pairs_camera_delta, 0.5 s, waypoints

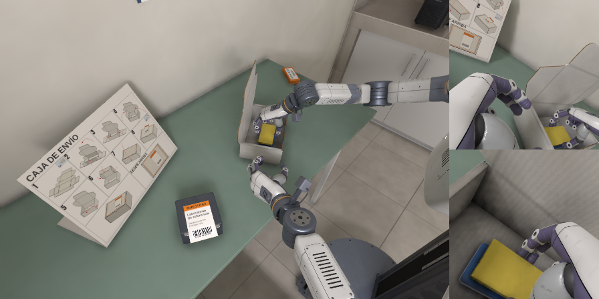R 169 -68 1033, 0 66 75, -97 -19 17, 51, tips 15 14 124, 23 80 125, 7 80 125, -10 42 56, -22 42 51. L 135 45 755, 35 -46 82, 93 27 -24, 50, tips 15 -14 124, 24 -79 125, 7 -79 126, -10 -40 66, -21 -39 60. Base. Camera 764, 0 -66 -75

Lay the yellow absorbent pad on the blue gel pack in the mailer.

R: position x=+0 y=+3 z=+4 rotation rx=+0.1 ry=-0.2 rz=+0.0 grip=+13 thumb thumb_x=+0 thumb_y=-8 thumb_z=+0 index index_x=+0 index_y=+8 index_z=+0 middle middle_x=+0 middle_y=+8 middle_z=+0 ring ring_x=+0 ring_y=+0 ring_z=+1 little little_x=+1 little_y=+0 little_z=+0 | L: position x=+0 y=+0 z=+0 grip=+1 thumb thumb_x=+0 thumb_y=+0 thumb_z=+0 index index_x=+0 index_y=+0 index_z=+0 middle middle_x=+0 middle_y=+0 middle_z=+0 ring ring_x=+0 ring_y=+0 ring_z=-1 little little_x=+0 little_y=+0 little_z=+0 | base forward=+0 left=+0 turn_left=+0.0
